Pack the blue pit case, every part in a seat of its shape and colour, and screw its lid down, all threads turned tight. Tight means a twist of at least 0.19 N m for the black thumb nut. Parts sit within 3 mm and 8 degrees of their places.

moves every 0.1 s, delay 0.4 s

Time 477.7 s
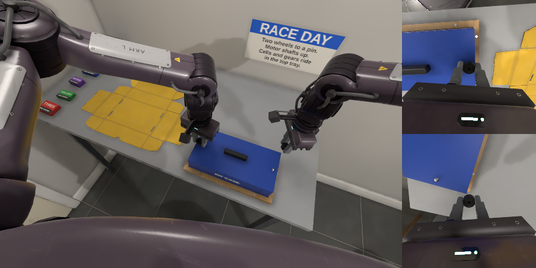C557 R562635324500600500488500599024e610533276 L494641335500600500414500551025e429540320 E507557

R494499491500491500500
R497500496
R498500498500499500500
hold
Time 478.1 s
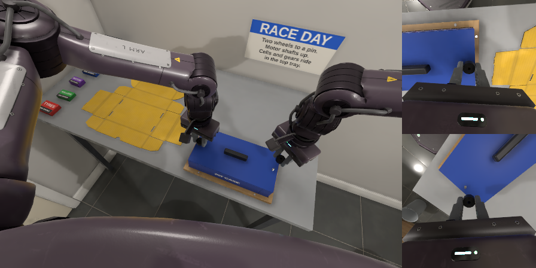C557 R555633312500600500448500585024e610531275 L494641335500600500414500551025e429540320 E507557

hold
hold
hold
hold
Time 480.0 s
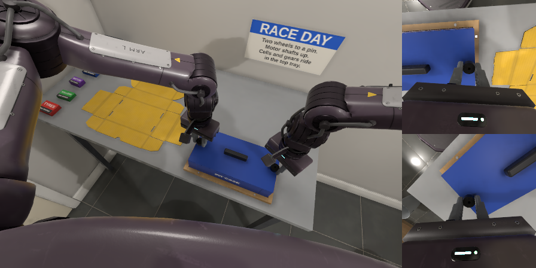C557 R554641310500600500443500582024e609535278 L494641335500600500414500551025e429540320 E507557

hold
R499499499500501500500 L499501499500501500500
R499500499500502500500 L500502499500502500500
R500500499500504500500 L499501499500504500500
R500500499500509500500e503508499 L499499499500509499500
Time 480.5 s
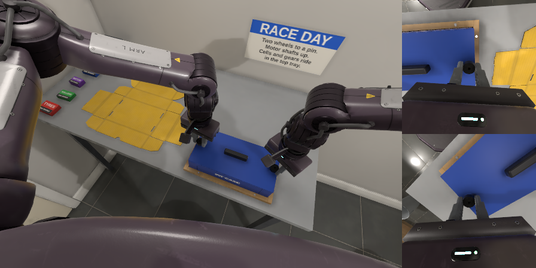C557 R554642310500600500443500582024e609535278 L494641335500600500414500551025e429540320 E507557

R500500499500526500500 L499499499500525500500
R500500499500543500500 L500499499500542500500e506489499
R500500499500550500500 L500499499500550500500
R500500499500552500500 L500499499500551500500e508486498
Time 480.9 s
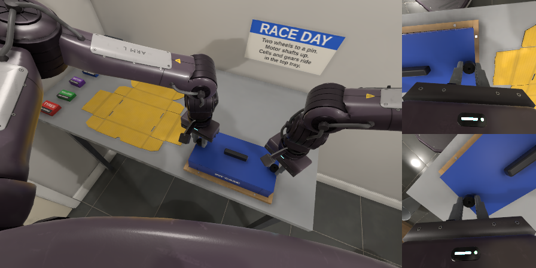C557 R554642311500600500449500586024e610537278 L494642335500600500418500558025e430540320 E507557

R500500499500552500500 L500500499500551500500
R500500499500552500500 L500500499500552500500e509487498
R500500499500551500500 L499500499500552499500
R500500499500551500500e500502501 L499500499500551500500
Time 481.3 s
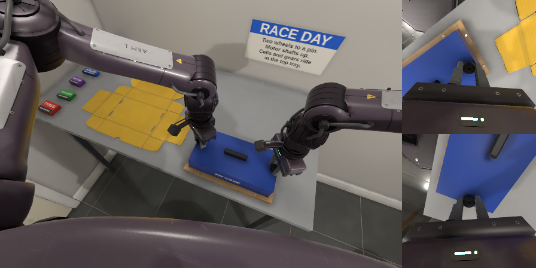C557 R554642311500600500518500598024e611540277 L494642335500600500474500597025e432535319 E507557

R500500499500552500500 L499500499500551500500e505496499
R500500499500552500500 L499500499500551500500
R500500499500552500500 L499500499500551500500e502500500
R500500499500552500500 L499500499500551500500e500504501
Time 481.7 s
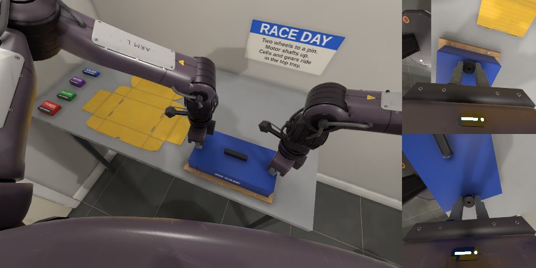C557 R554642311500600500582500557024e612543277 L494642335500600500550500587025e436529318 E507557

R500500499500551500500 L499500499500551500500e501503501
R500500499500551500500 L499500499500551500500e501503501
R500500499500552500500 L499500499500551500500
R500500499501552500500e501504499 L499500499500551500500e502500500
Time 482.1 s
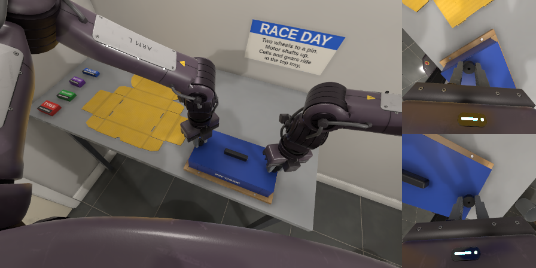C557 R554642310500600500600500491024e612545277 L494642335500600500594500535025e436528318 E507557

R500500499501551500500 L499500499500552500500e501502501
R500500499500551500500 L499500499500551500500e500503501
R500500499500552500500e500503500 L499500499500551500500e500503501
R500500499500552500500e499501501 L499500499500551500500e501500500
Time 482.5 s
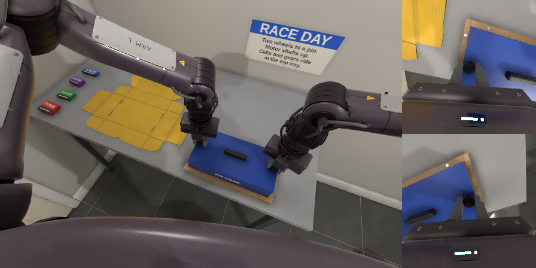C557 R554642310500600500564500424024e613547276 L494642335500600500591500460025e436528318 E507557

R500500499500551500500 L499500499500551500500e502500500
R500500499500551500500e498496502 L499500499500551500500e502500500
R500501499500552500500e498494502 L499500499500551500500e500503501
R500501499500552500500 L499500499500552500500e500502501
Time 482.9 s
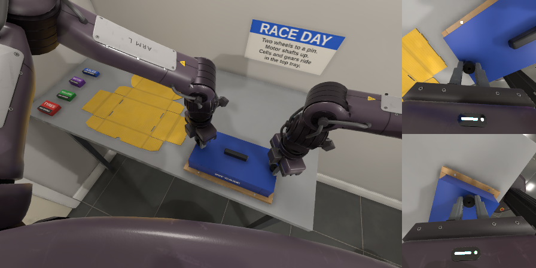C557 R554642311500600500482500402024e613548276 L494642335500600500527500404025e436528318 E507557

R500501498500552500500 L499500500500552500500e500502501
R500501498500552500500 L499500500500551500500
R500501498500551500500 L499500500500551500500
R500501498500547500510 L499500500500548500510
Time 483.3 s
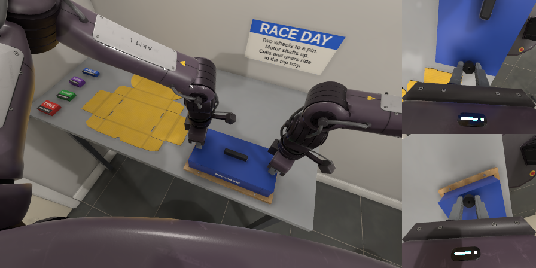C557 R554642311500600500424500435024e613547276 L494642335500600500461500408025e436528318 E507557

R500501498500529500500 L499500500500529500500
R500501498500508500500 L499500500500508500500
R500501498500497500500 L499500500500497500500
R499500499500490500500 L500499499500490500500
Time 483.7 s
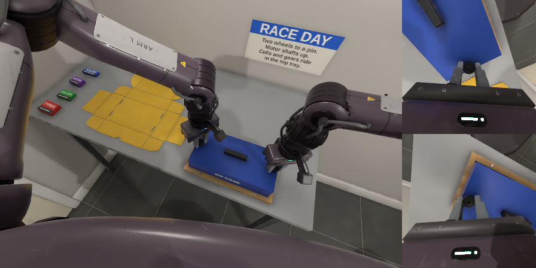C557 R554642311500600500400500507024e614550275 L494642335500600500407500462025e439525317 E507557

R498499499500473500500e497494504 L500499499501473500500
R498499499500455500500 L499499499501455500500
R499498500500447500500 L498499499500447500500
R499499500500446500500e499494502 L499500499500446499500
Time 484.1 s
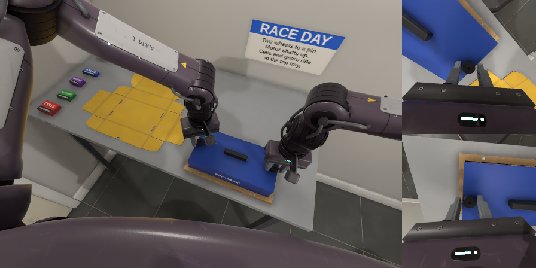C557 R554642310500600500401500517034e614550275 L494642335500600500404500471035e439525317 E507557

R499499499501446500500 L500500499500446499500
R499499499501446500500 L499499499500446500500
R500499499500446500500e497494503 L499499499500446500500
R499499499500446499500 L499500499500446500500
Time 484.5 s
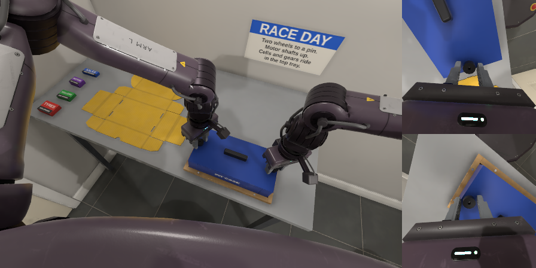C557 R554642311500600500416500446034e613548276 L494642335500600500449500414035e434531319 E507557

R499499499500446499500 L499500499500446500500e496514502
R499500499500446500500 L499500499500446500500
R499500499500445500500e497494503 L499499499500446500500
R499499500500445500500 L500499499500446500500
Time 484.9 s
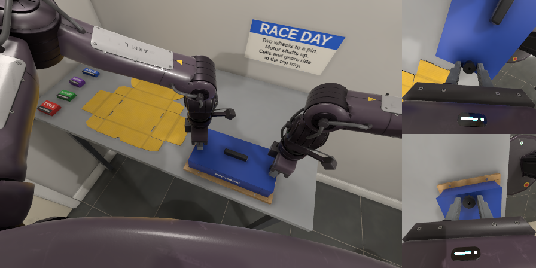C557 R554642310500600500473500404034e612545276 L494642335500600500519500402035e431538320 E507557

R499499499500446500500 L499499499500446500500e497512501
R500499499500446500500 L499500499500446500500e501501500
R499499499500446500500e498493502 L500500499500446500500
R499499499500446500500 L500499498500446500500e501501500
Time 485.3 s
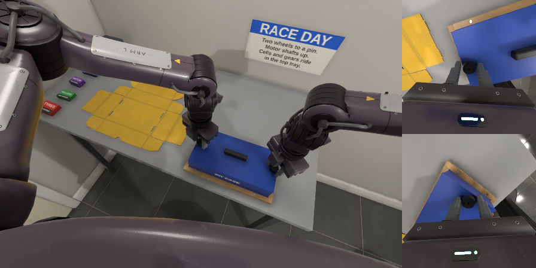C557 R554642310500600500553500415034e612543277 L494642335500600500585500447035e428544320 E507557

R499499500501446500500 L499499499500445500500e501500500
R499500499500446500500 L499500499500446500500e502499500
R499499499500446500500 L499499499500446500500e502499500
R500499499500446500500e500502501 L499499499500446500500
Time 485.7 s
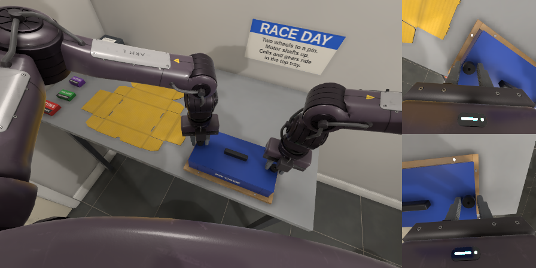C557 R554642310500600500600500491034e611539278 L495642335500600500593500537035e428544320 E507557

R499499499500445500500 L499500499500445500500e500502501
R499500499500445500500e499499502 L499500499500445500500
R499500499500446500500e502505499 L499500499500446500500e502501500
R500499499500446500500 L499499499500446500500e502499500
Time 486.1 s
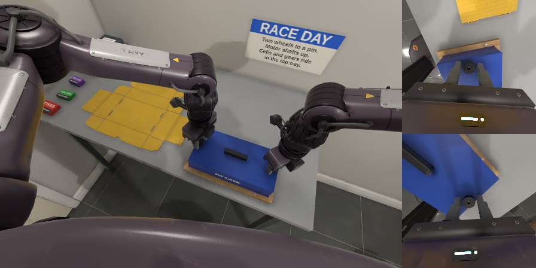C557 R554642310500600500581500559034e610538278 L494642335500600500545500589035e427544320 E507557

R500498499500446500500 L500498500500446500500e503496500
R499499498500446500500 L499500499500446500500
R499499499500446500500 L499499499500446500500e498507501
R499500499500449500500 L499499499500449500500
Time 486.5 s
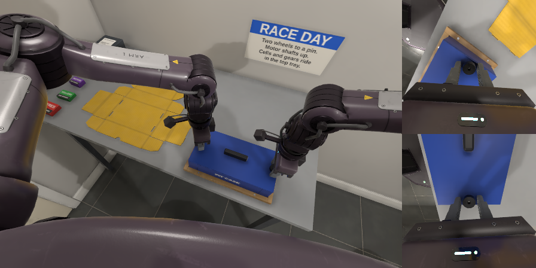C557 R554642311500600500500500600034e610539278 L494642335500600500455500589035e427545320 E507557

R499500500500468500500 L499500499500469500500
L499501499500489500500
hold
hold
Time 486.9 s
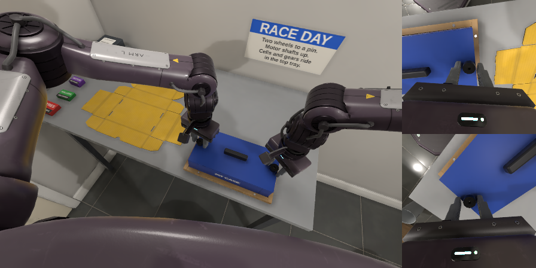C557 R554642310500600500435500576034e609534279 L494641335500600500408500538035e427547321 E507557

hold
hold
hold
L499499499
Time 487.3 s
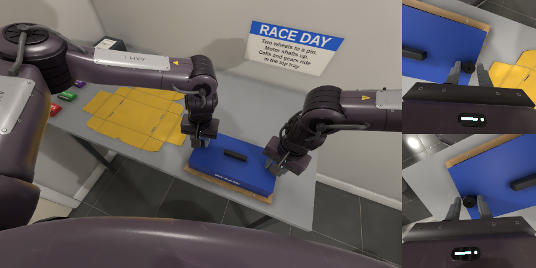C557 R554644310500600499422500562034e609536279 L494644335500600500402500520035e427549320 E507557

R499499499501500500481 L499499499500501500481
R499499499501501500500
R499499499500502499500 L499499498500503500500
R499499499500504499500 L499499499500505500500
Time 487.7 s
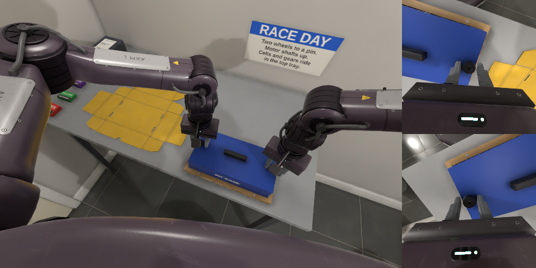C557 R554644310500600499422500563034e609536279 L494644335500600500402500520035e427549321 E507557

R499499499500512500500 L499500499500512500500
R500499499500531500500 L499500499500531500500
R500499499500547500500 L499500499500547500500e505488500
R500499499500553500500e504507498 L499500499500553500500
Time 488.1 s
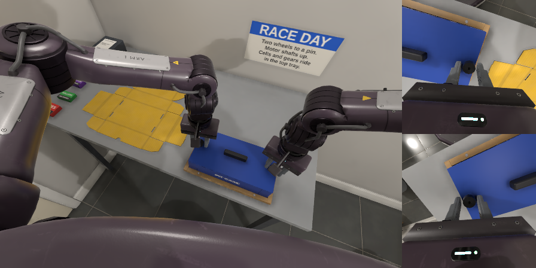C557 R554643310500600500424500565026e609536279 L494643335500600500403500525026e427549321 E507557

R500500499500555500500 L499500499500554500500
R499500499500555500500 L499500499500554500500
R499500499500554500500e501506500 L499500499500554500500
R499500499500554500500 L499500499500555500500
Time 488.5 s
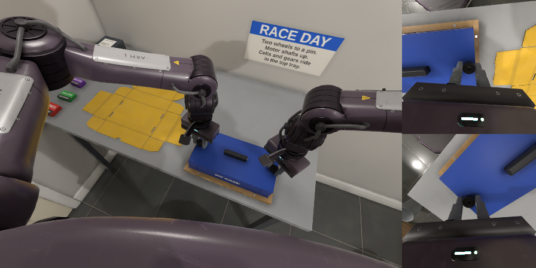C557 R554643310500600500466500594026e610539278 L494643335500600500428500569026e429544320 E507557

R499500499500555500500 L499500499500555500500
R499500499500555500500 L499500499500554500500e509486498
R499500499500554500500e502505499 L499500499500554500500
R500500499500554500500 L499500499500554500500
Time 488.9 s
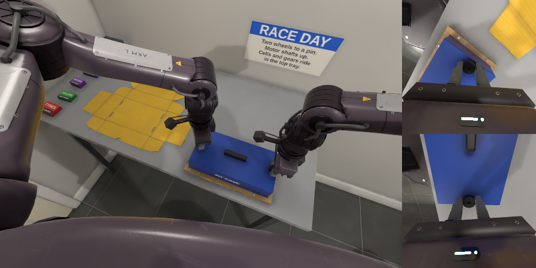C557 R554644310500600500555500583026e611542278 L494644335500600500512500599026e431539320 E507557

R500500499500554500500 L499500499500554500500
R500500499500554500500 L499500499500555500500
R500500499500555500500e500504501 L499500499500555500500e506496499
R500500499500555500500 L499500499500554500500e501501500
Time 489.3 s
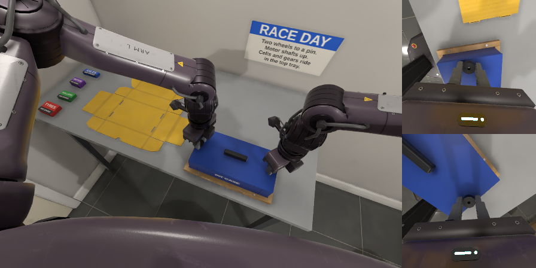C557 R554643310500600500597500526026e612545277 L494643335500600500575500566026e434532319 E507557

R500500499500554500500 L499500499500554500500e502501500
R500500499500554500500 L499500499500554500500e501502501
R500500499500555500500 L499500499500554500500e500502501
R500500499500555500500 L499500499500554500500e502500500
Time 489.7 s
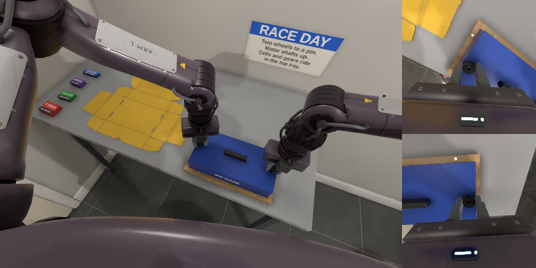C557 R554644310500600500584500446026e613547276 L494644335500600500599500489026e436530319 E507557

R500500499500554500500 L499500499500555500500e501501500
R500500499500554500500e498497503 L499500499500555500500e501500500
R500500499500554500500 L499500499500554500500e501502501
R500500499500554500500 L499500499500554500500e500503501
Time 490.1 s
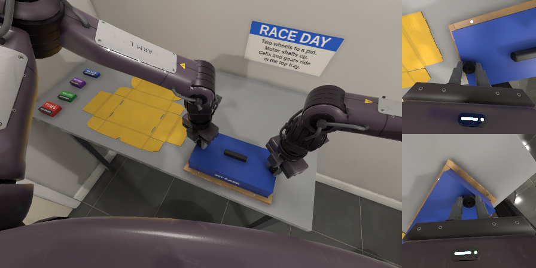C557 R558643307500600500507500400026e617549272 L499643331500600500551500414026e440529315 E507557

R500500499500555500500 L499500499500554500500e501500500
R500500499500555500500e498497503 L499500499500554500500e501503501
R500500499500554500500 L499500499500554500500
R500500499500554500500e499500502 L499500500500554500500e504496499
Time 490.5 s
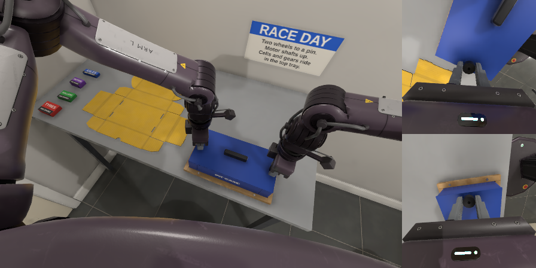C557 R554644311500600500432500427026e613550276 L494644335500600500471500404026e436530319 E507557

R499500499500547500510 L499500500501548500510e509490497
R499500499500526500508 L499500500501526500508
R499500499500506500500 L499500500500506500500
R499500499500496500500 L499500500500496500500
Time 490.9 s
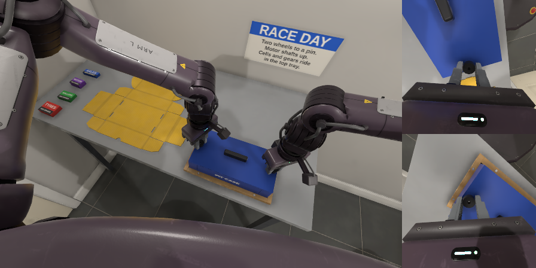C557 R558643307500600500400500491026e617549272 L499643331500600500415500447026e441528315 E507557

R499500499500487500500 L499500500500487500500
R499499499500469500500 L499500499500469500500
R499498499500453500500 L499499499500453500500
R499499499500446500500e499493502 L499499499500447500500
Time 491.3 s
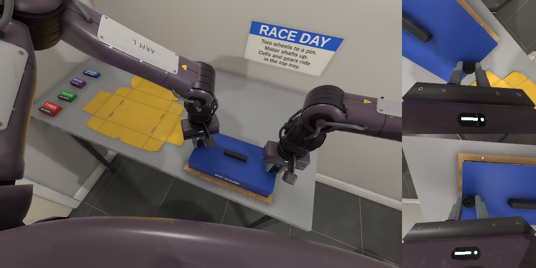C557 R558643307500600500403500523035e617549272 L498643332500600500403500477028e443526314 E507557

R499499499500445500500 L499499499500446500500
R499499499500446499500 L499500499501446500500
R499500499500446500500e496495504 L499500499501446500500
R499499499500446500500 L500499499500446500500
